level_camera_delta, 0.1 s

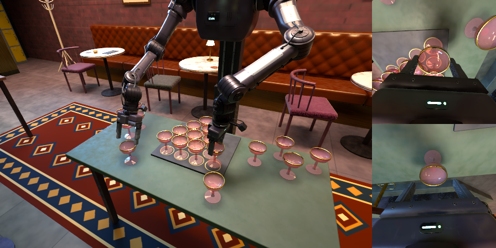R -286 526 718, -19 91 -36, 88 0 -47, 97. L 116 527 648, -9 99 6, -58 0 -82, 79. Base. Camera 1399, -1 53 85, 100 2 0

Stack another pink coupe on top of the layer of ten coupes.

R499508498 L499505501500500500492 B500500500
